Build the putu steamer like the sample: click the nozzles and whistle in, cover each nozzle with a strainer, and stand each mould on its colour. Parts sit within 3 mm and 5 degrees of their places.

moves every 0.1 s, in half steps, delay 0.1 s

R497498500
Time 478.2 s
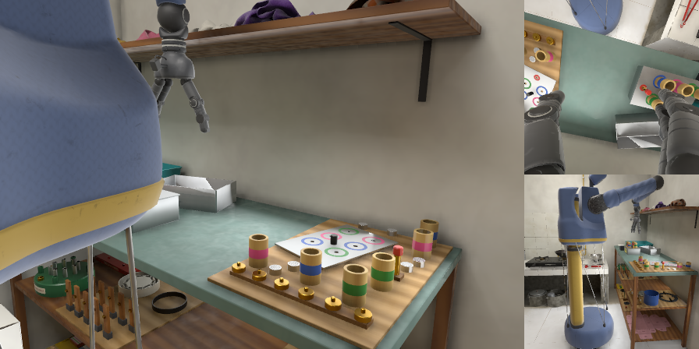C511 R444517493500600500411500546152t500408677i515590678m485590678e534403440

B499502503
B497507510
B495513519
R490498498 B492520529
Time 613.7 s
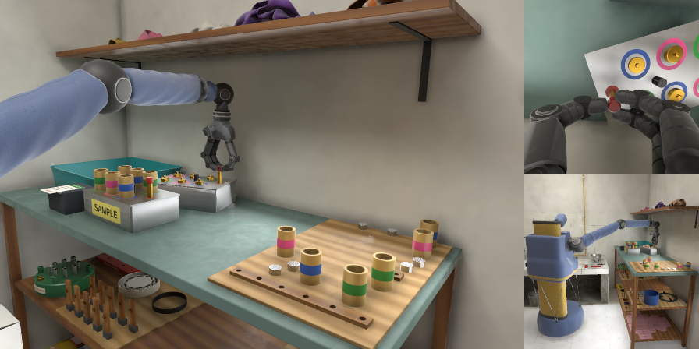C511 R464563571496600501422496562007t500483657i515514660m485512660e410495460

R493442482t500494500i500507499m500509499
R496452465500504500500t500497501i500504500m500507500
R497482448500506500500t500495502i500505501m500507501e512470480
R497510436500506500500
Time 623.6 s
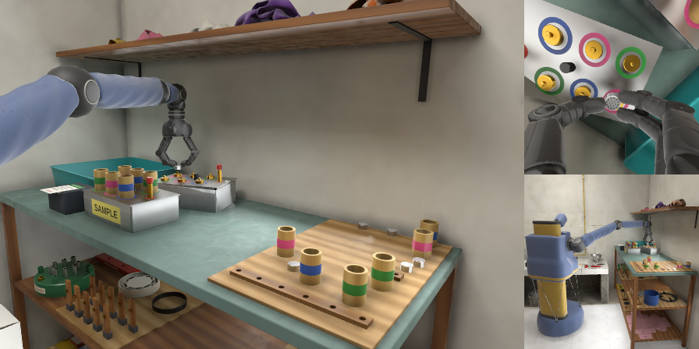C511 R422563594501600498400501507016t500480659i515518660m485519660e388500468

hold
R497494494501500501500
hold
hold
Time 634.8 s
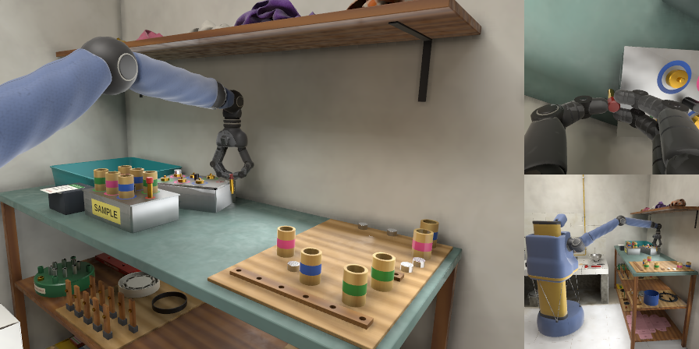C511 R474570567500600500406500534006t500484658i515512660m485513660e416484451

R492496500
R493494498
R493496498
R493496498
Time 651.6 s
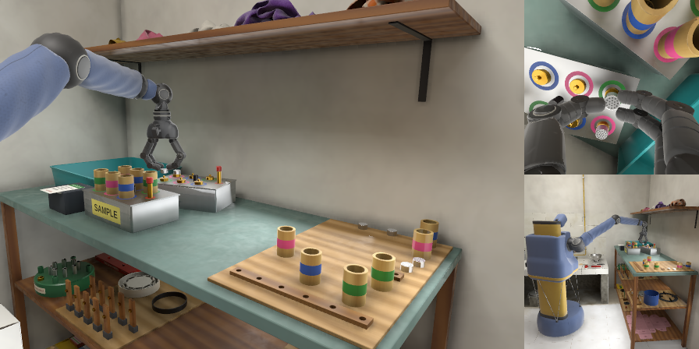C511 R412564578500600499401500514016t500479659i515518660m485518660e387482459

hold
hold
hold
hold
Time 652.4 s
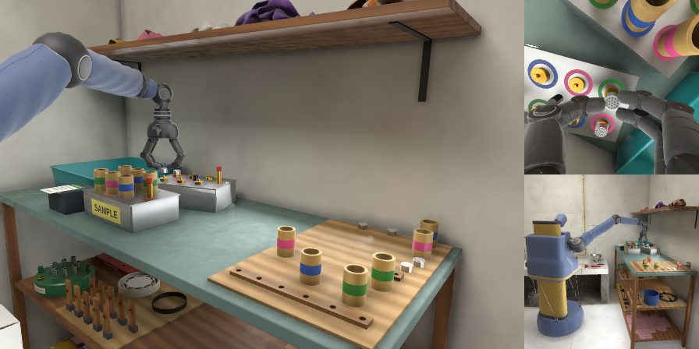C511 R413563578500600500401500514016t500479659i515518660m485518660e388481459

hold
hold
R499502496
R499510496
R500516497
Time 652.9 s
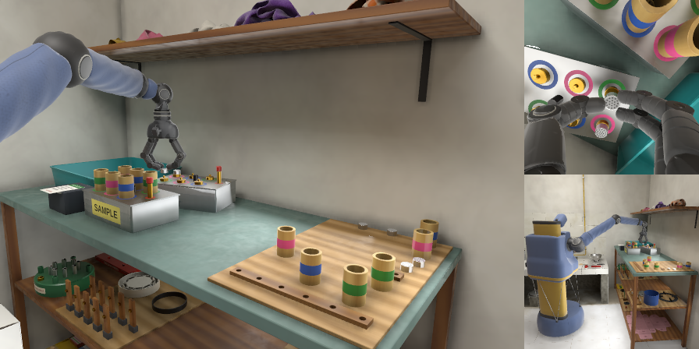C511 R413564578500600500401500514016t500479659i515518660m485518660e389481459

R500518497
R499512496
R499506496
R499500496
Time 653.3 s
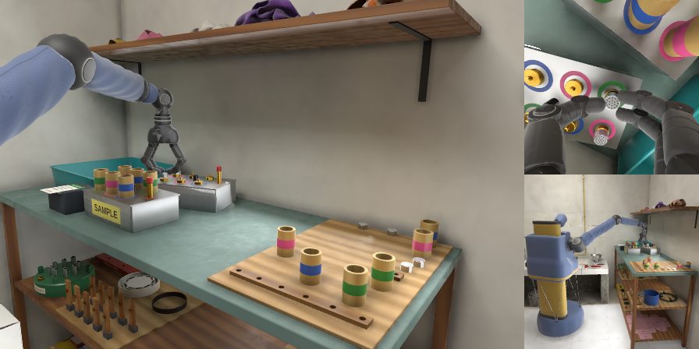C511 R413568578500600500401500514016t500479659i515518660m485518660e390482459

hold
hold
Rt500501500m500499500
R500494497t500499500i500499500m500499500
Rt500498500i500502500m500502500
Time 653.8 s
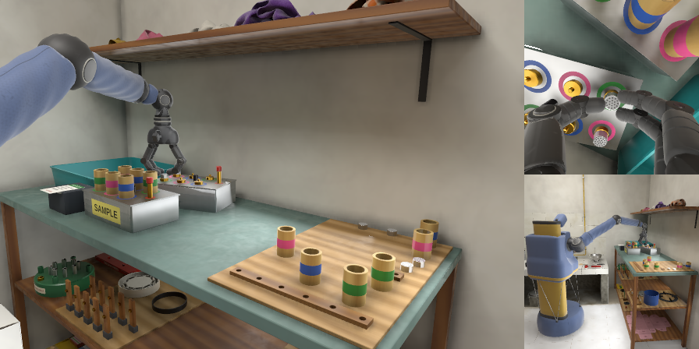C511 R413569578500600500401500514016t500479659i515518660m485518660e391482459

R499492496t500497500i500503500m500503500
R500476494t500496500i500505500m500505500
R504458490i500504500m500504500
R524460474t500499500
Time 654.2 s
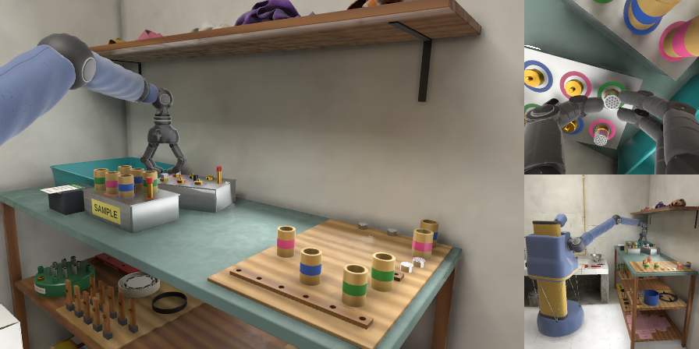C511 R413567578500600500401500514021t500476659i515520660m485520660e390482459

R550476454500502500500
R575492439
R583500431500504500500
R587502426
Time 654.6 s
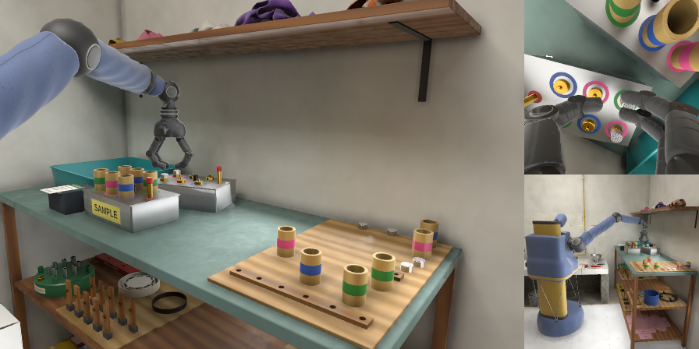C511 R420562572500600500401499514025t500475659i515523660m485523660e398475452

R586502425499504499500
R586502425
R587502426499504499500
R586502428
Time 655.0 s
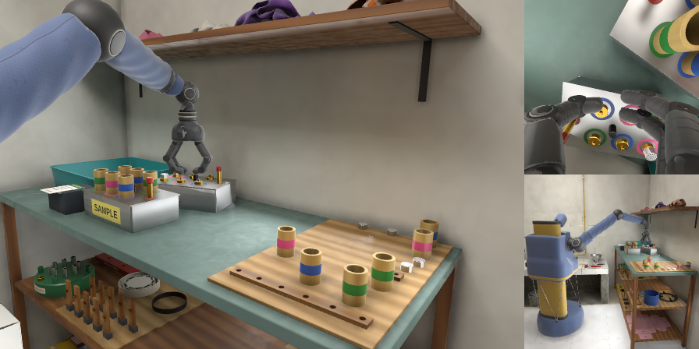C511 R441563555500600500401500517025t500475659i515523660m485523660e416468439

R586502428
R587502426499504499500
R587502426e549500461
R587504426499504499500e546500461
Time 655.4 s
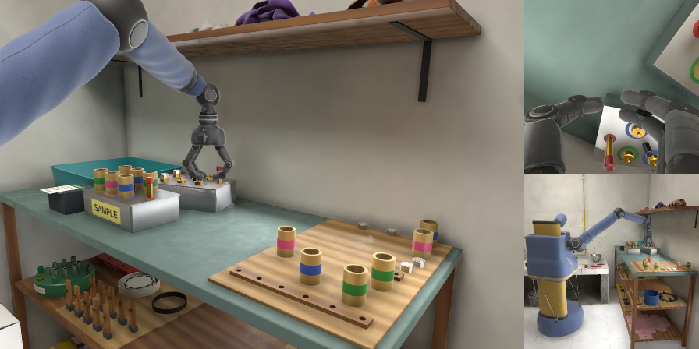C511 R460565540500600501402500519025t500475659i515523660m485523660e431465427

R585502426499504499500
R587502426
R586504428500504500500
R587502426
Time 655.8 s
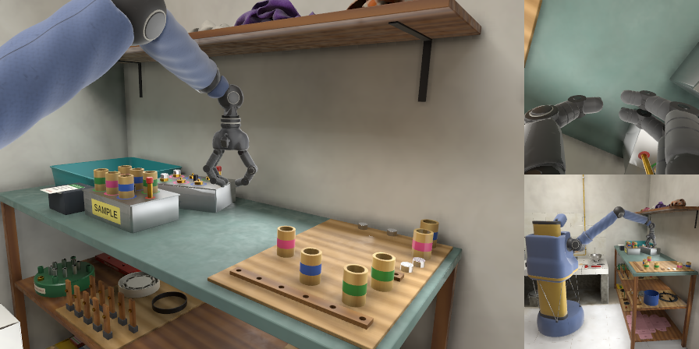C511 R479566525500600500402500521025t500475659i515523660m485523660e442464415

R586502428499504499500
R585502426
R586502428499502499500
R586502428499504499500
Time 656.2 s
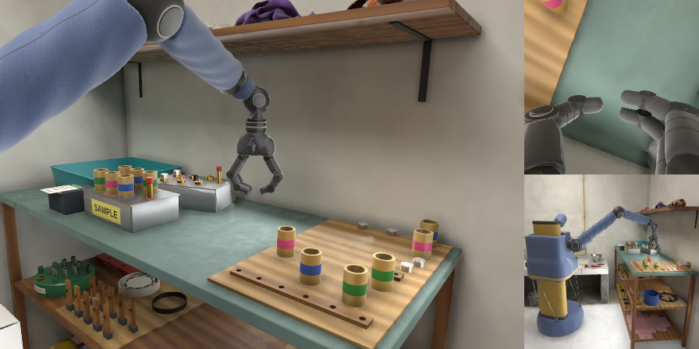C511 R498568510499600501403499524025t500475659i515523660m485523660e452464404

R587504426
R586504428499502499500
R587502426499504499500
R586502428
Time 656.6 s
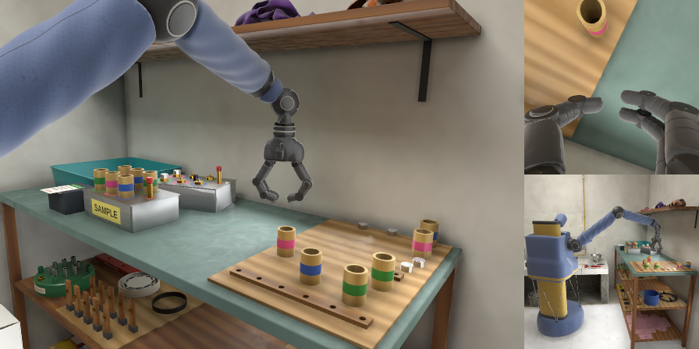C511 R517569495499600500403499526025t500475659i515523660m485523660e458465395

R586502428499504499500
R586502428
R586502428499502499500
R587502426499504499500
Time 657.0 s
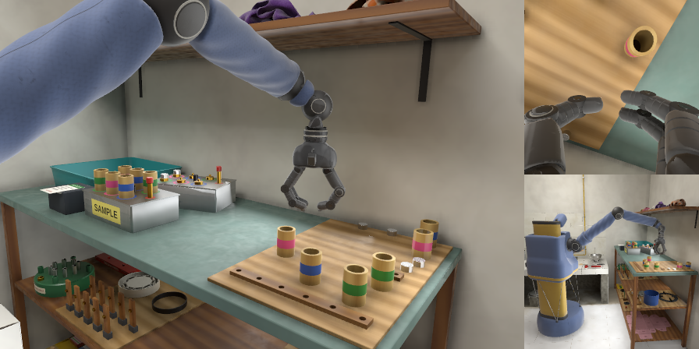C511 R533570482499600500404499528025t500475659i515523660m485523660e463467389

R586502428
R585504429501504499500
R586504428
R586504425499502499500
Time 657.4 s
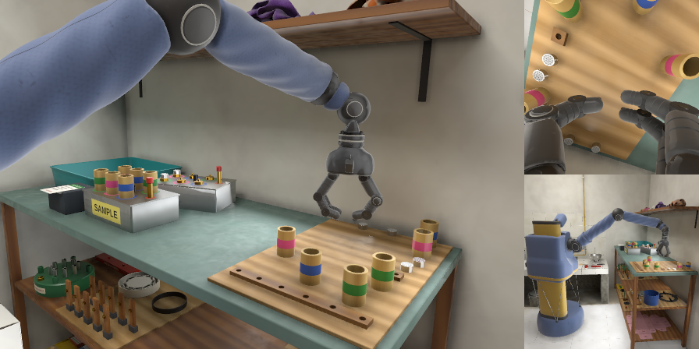C511 R554572465499600500405499531025t500475659i515523660m485523660e468471385

R586502428497504497500
R582502432
R575502436500502497500
R557500450
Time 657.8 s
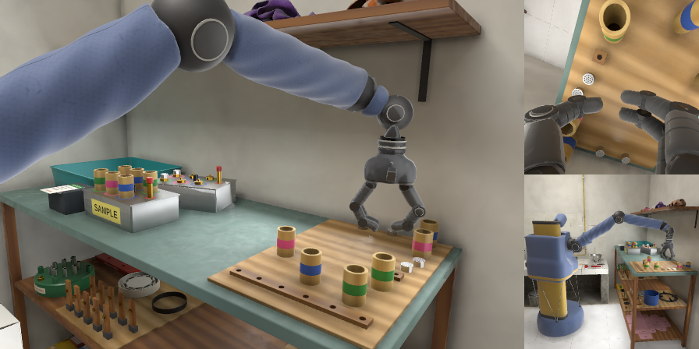C511 R573573450499600500406499533025t500475659i515523660m485523660e473477385

R537500467499502499500
R517498483
hold
hold
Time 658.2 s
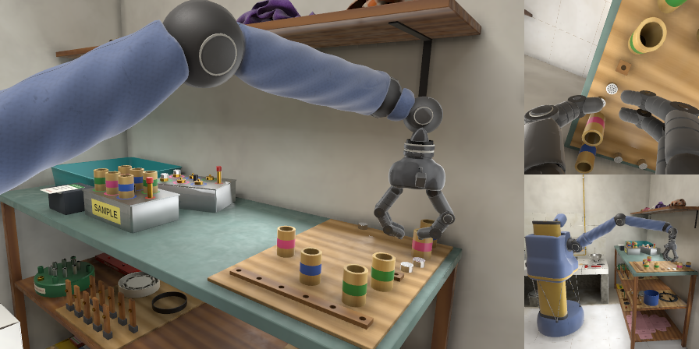C511 R582574442499600500406499534025t500475659i515523660m485523660e475482386

hold
hold
hold
R496500501
R493500501
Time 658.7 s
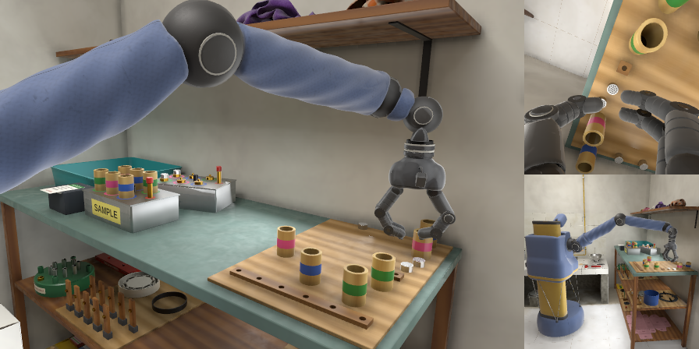C511 R582574442500600500406500534025t500475659i515523660m485523660e475482386

R494498500
hold
hold
R499510499
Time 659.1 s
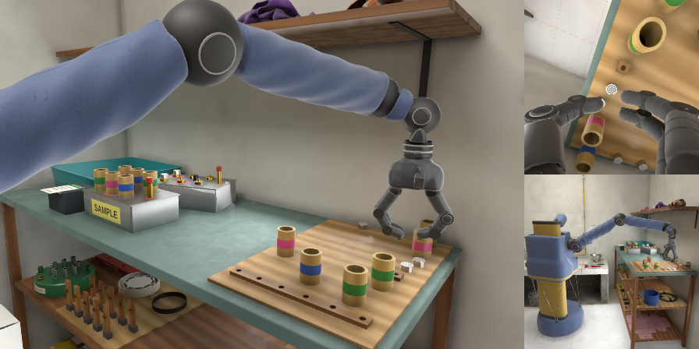C511 R582574442500600500406500534025t500475659i515523660m485523660e475482386

R497526497
R497546497
R497556497
R499556499
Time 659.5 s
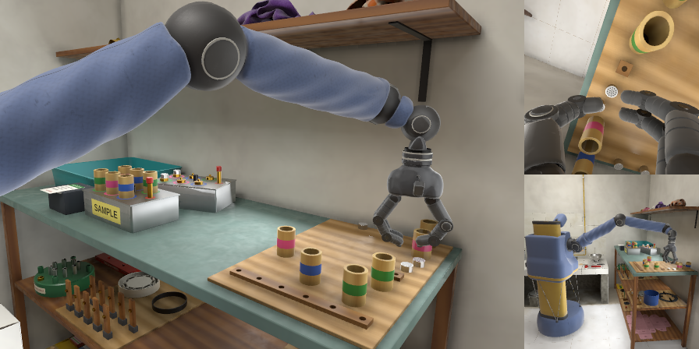C511 R582580442500600500406500534025t500475659i515523660m485523660e477484384

R499544499
R497524497
R497510497
hold
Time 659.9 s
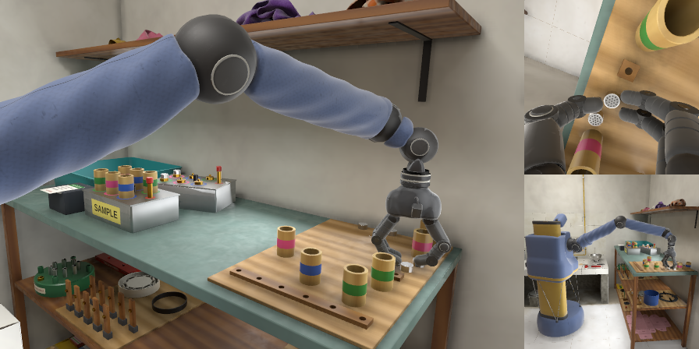C511 R582590442500600499406500534025t500475659i515523660m485523660e480487382

hold
R497498500t500506500i500496500m500495500
Ri500495500
Rt500506500i500495500m500495500
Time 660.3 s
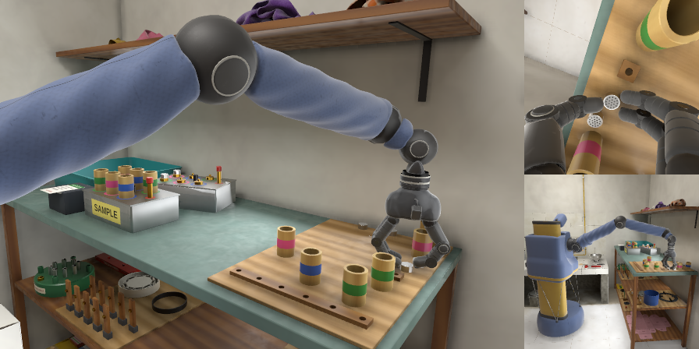C511 R582591442500600500406500534020t500478659i515521660m485521660e480488382

R499498499t500504500i500495500m500494500
Rt500499499i500499499m500499499
Rt500500498i500498498m500498498
Rt500503497i500497498m500497498
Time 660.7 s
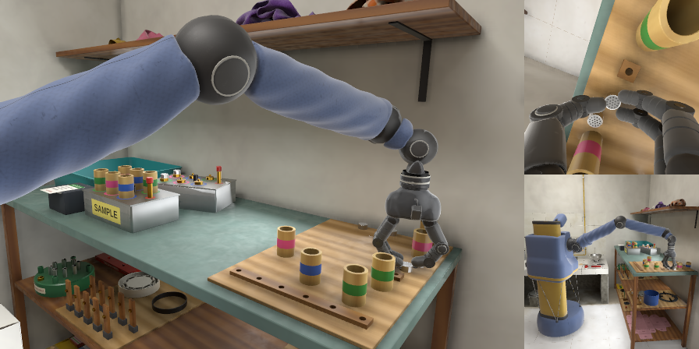C511 R582591442500600500406500534016t500480659i515519661m485518661e480488382

Rt500504497i500497498m500497498
hold
Rt500505498i500496499m500496499
hold
